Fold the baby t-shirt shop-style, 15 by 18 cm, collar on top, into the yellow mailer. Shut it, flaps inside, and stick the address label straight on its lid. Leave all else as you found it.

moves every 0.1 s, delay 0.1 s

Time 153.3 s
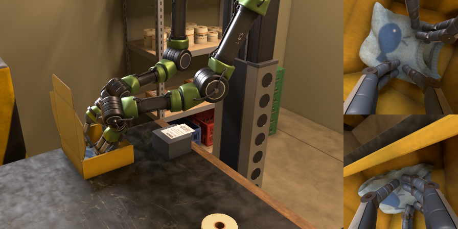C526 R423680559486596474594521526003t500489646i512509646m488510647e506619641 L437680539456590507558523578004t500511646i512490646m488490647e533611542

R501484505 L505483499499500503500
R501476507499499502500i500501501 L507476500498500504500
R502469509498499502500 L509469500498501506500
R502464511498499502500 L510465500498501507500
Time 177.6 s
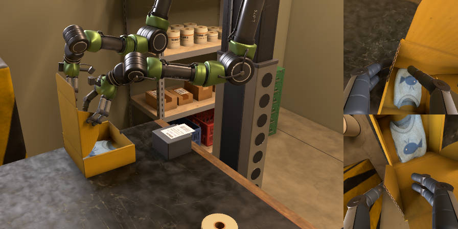C526 R404633562488597477538483409044t500469645i512530646m488530646e480591617 L430633523447578466435489575033t500523644i512475646m488470646e555598548

Rt500502499i500499500m500499500 L502499503502501499500t500499500i500501500m500503500
R502500502501500499500t500499500i500501500m500501500 L501499503t500501500i500499500m500502500
R503500502501500499500t500502500i500499500m500499500 L501500503501501500500t500498499i500501500m500504499
Rt500499500i500501500m500501500 L501499503501501499500t500501500i500499500m500502499
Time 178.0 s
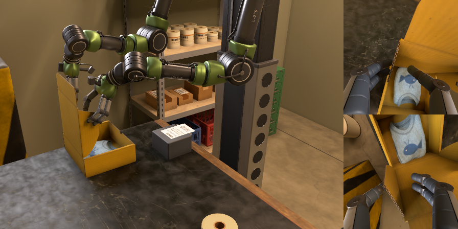C526 R405633562490597477538483409044t500469644i512530646m488530646e480591617 L430633524448579468436488576033t500523644i512475646m488470646e555597548

R503500501500500498500t500502500i500499500m500499500 L502499503502501499500t500499499i500501499m500503499
R502500501t500503500i500498500 L501499502502501499500t500499499i500502499m500503499
Rt500508499i500493499m500493499 L501499502t500494499i500506499m500507499
Rt500508498i500493499m500493499 Lm500507499
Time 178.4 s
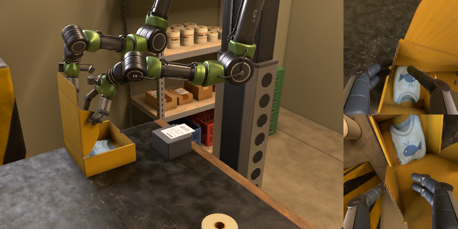C526 R405633563492597478538482409042t500470644i512529646m488530646e480591617 L430633525448580470437487576031t500522643i512475645m488471646e555597547

R501499501t500508498i500493499m500493499 Li500505500m500507499
Rt500507499i500494500m500494500 Lt500497500i500505500m500506499
R503499502m500495500 L502500501500500501500t500497500i500505500m500506500
R504500502499500502500t500506500i500496500m500496500 L504500502t500497499i500505499m500506499
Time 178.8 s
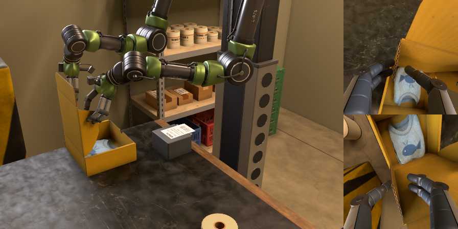C526 R405633563492597478538482409026t500478643i512521645m488521645e480591617 L430633525448580470437487576020t500516643i512480645m488477645e554597547

R507502504498500504500t500506499i500496499m500496499 L507501504501501503500t500496500i500505499m500506499
R509503505496500507500t500506499i500496499m500496500 L509502505501502504500i500505499m500505499
R513504507495500509500t500506499i500496500m500496500 L512504507501502505500t500497500m500505499
R515505509493500510500i500497500m500497500 L514505508502502506500t500509503i500496502m500499502
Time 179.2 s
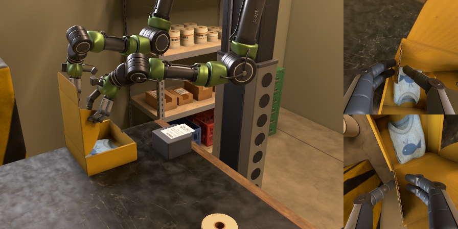C526 R407634564487596475539482410017t500482643i512516644m488517645e483593619 L432633526445579472438485577013t500512643i512483645m488481645e557598548

R516507509493500511500t500505499i500497500m500497500 L515506509502503506500
R515508510492500512500t500505499i500497500m500497500 L515507509502503506500i500495502m500498502
R515509509492500512500i500497500m500497500 L515508509502503507500i500498501
R514510509492500512500t500504499i500497499m500497499 L515510508502503507500i500501500
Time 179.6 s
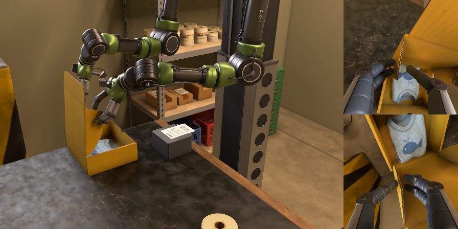C526 R411637567475591467541479411009t500486643i512513645m488513645e492596628 L436635529439575475442479579025t500521645i512479647m488478648e564599549

R515510509492500512500t500504499i500497499m500497499 L514510508502503507500i500501499
R514511509492500512500m500497500 L514510507502503506500m500502499
R514511508492500512500i500498500m500498500 L514510507502503506500
R513512508492500512500t500502500i500498500m500498500 L513510507501503506500i500501500
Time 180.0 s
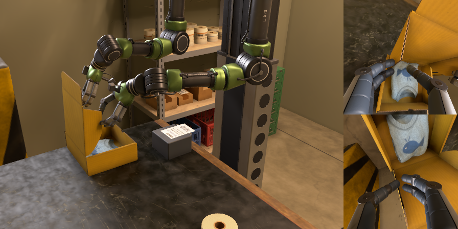C526 R416640569463583459544477413003t500490642i512510644m488510644e503599637 L441639532433571479446473580025t500521645i512479646m488480647e571599551

R511511507493500510500t500502500i500498500m500498500 L512510506501503506500
R509510506494500509500t500495504i500502503m500502503 L509509505501503505500
R507507504496500507500t500497504i500501503m500500503 L507507504501502504500
R505505503497500505500t500499503i500499502m500499502 L505505503
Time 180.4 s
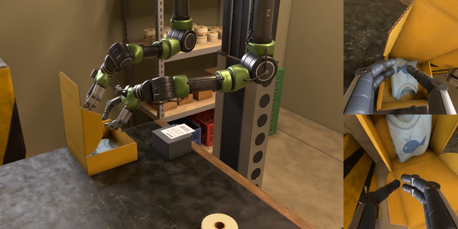C526 R419644571453575453547476415004t500489644i512510646m488510646e511599646 L444642534428567482451468581024t500521645i512480647m488480647e575599552

R503502502t500503501i500496500m500495500 L503502501500501502500
Rt500505500i500495500m500495500
Rt500506500i500495500
Rt500504498i500497499m500497499 L501499501
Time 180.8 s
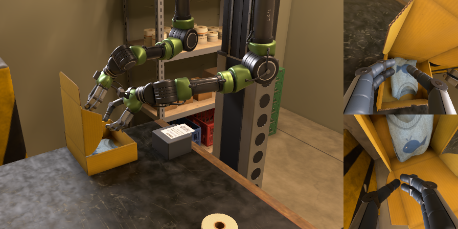C526 R420645572451572452548476416000t500492646i512506647m488506647e513598648 L445643534426565483453467582024t500521645i512480647m488480647e576598553

Rt500508496i500494497m500493497
Rt500509496i500493497m500492497
Rt500506498i500495498m500494498
Rt500501500i500498500m500498500 Li500499500m500499500
Ri500499500 L501499499500501499500
R500499501501499500500m500499499 L501498498500502497500t500501500
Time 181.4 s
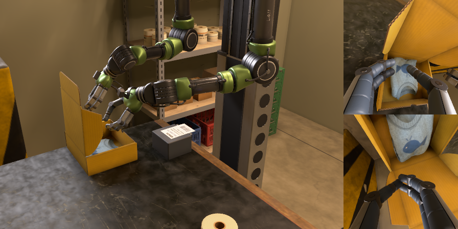C526 R420645572451573452548476415000t500495645i512504646m488503647e513598648 L445643534426565483453467582024t500521645i512480647m488480647e576598553

R500498502501498499500t500500499i500500499m500500499 L501496497500504495500
R499498502502497499500t500498500i500503500m500503499 L502495496500506494500t500501500i500499500m500499500
R498496504504495498500t500493500i500508500m500508500 L502494494500508492500
R497494505506493498500t500495501i500505501m500506501 L503494492500509490500t500501500
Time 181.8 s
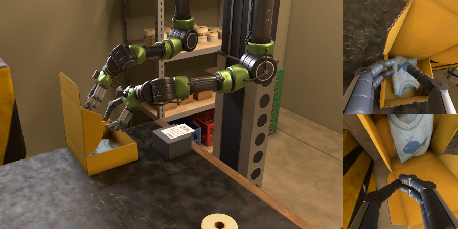C526 R419644572453574452549477416000t500494645i512505646m488505646e513598648 L445642533429569487455470584026t500522645i512479647m488479647e575599552

R496492507508491497500t500493501i500507501m500507501 L503494492500510489500
R496492508509490496500m500505500 L503494491500511489500i500499500m500499500
R495491508509489495500t500495500i500505500m500504500 L503493492500511489500
R495491508509489495500m500503500 L503493491500511489500t500501500
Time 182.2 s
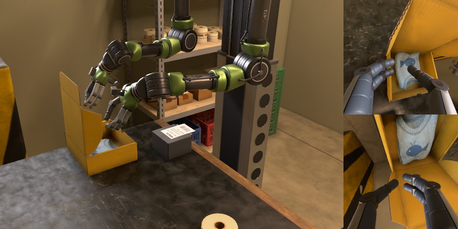C526 R418642575461580454557482420010t500486646i512513647m488513647e512598647 L446640530437577495462475589028t500523645i512478647m488478647e569599551

R494491508510488496500t500497500i500503500m500503500 L503493492500510489500
R495491508510488496500t500497500i500503500m500503500 L503493492500510488500i500499500m500499500
R494490508510488496500 L503493492500510488500
R494490508509489496500t500498500i500503500m500503500 L502493492500511489500
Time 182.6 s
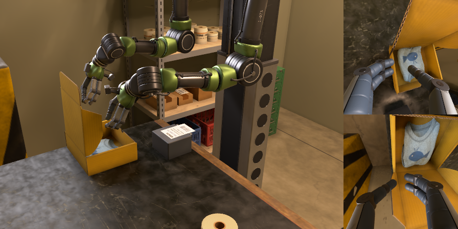C526 R416640577471587459567487427017t500482646i512516647m488516647e509599644 L447638528447585502470479593029t500524646i512477647m488477647e561598547

R494491508509489496500t500498500 L502493492500511489500
R494491507509489495500t500497500i500503500m500503500 L502493492500511489500t500501500i500499500m500499500
R494491507510488495500 L502493492500510489500
R493491507510488496500t500497500i500503500m500503500 L502493492500510489500t500501500
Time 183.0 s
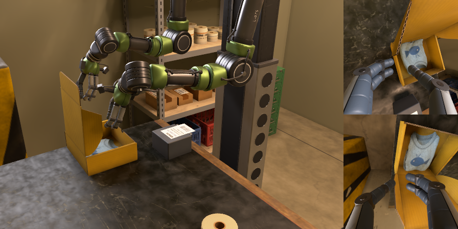C526 R414637580481592465576491435022t500479646i512519647m488519647e506599641 L448637525459591508480482596030t500524646i512477647m488477647e552597542

R493491506509489496500 L502493492500510489500
R493492506508490496500t500497500i500503500m500504500 L501493492500511489500t500501500i500499500m500499500
R493493504507492497500m500503500 L500492492500510489500
R493494501505494498500t500499500m500501500 L496493492500509490500t500499500i500501500m500500499
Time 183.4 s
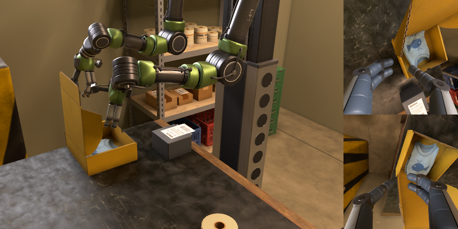C526 R411634582490596473583493445029t500476646i512522647m488522647e501598637 L448635522472595513490484598032t500525646i512476647m488476647e543594538

R489496491503496499500 L485494494500506493500t500499500i500501500
R485497482502498499500i500499500 L475496495m500501500
R483497475 L470497497t500496499i500503499m500504500
R484498475t500501500m500499500 L472498498t500499500i500501500m500499500
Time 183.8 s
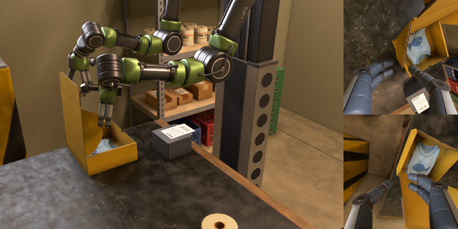C526 R407633579493597477585494448030t500476646i512523647m488523647e495598633 L443633520481597514495484599031t500524646i512477647m488476646e533590533

R488498479 L478499499t500496499i500504499m500502499
R492499485 L486499500t500501500i500500501m500500501
R497499491 L494499500i500499500m500501500
Li500499500
